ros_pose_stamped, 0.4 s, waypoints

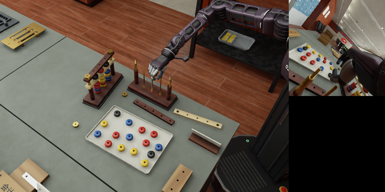R 584 -295 179, 41 22 -88, 77 43 47, 8, tips 15 25 90, 15 54 91, 6 37 62, -8 34 55, -18 33 50. Base. Camera 923 512 1061, -22 -62 -75, -94 34 -1
pose: {position: {x: 0.5841, y: -0.2949, z: 0.1788}, orientation: {x: 0.494, y: 0.836, z: 0.205, w: 0.125}}
gripper: {position: 0.0081}
thumb: {thumb_x: 0.0147, thumb_y: 0.0247, thumb_z: 0.0902}
index: {index_x: 0.0146, index_y: 0.0542, index_z: 0.0913}
middle: {middle_x: 0.0056, middle_y: 0.0365, middle_z: 0.0620}
ring: {ring_x: -0.0085, ring_y: 0.0339, ring_z: 0.0554}
little: {little_x: -0.0182, little_y: 0.0328, little_z: 0.0495}
base: {forward: 0.0000, left: 0.0000, turn_left: 0.000}

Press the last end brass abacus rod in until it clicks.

pose: {position: {x: 0.5781, y: -0.2870, z: 0.1267}, orientation: {x: 0.485, y: 0.841, z: 0.207, w: 0.123}}
gripper: {position: 0.0084}
thumb: {thumb_x: 0.0147, thumb_y: 0.0241, thumb_z: 0.0904}
index: {index_x: 0.0147, index_y: 0.0549, index_z: 0.0916}
middle: {middle_x: 0.0056, middle_y: 0.0366, middle_z: 0.0615}
ring: {ring_x: -0.0088, ring_y: 0.0342, ring_z: 0.0549}
little: {little_x: -0.0180, little_y: 0.0327, little_z: 0.0489}
base: {forward: 0.0000, left: 0.0002, turn_left: 0.000}
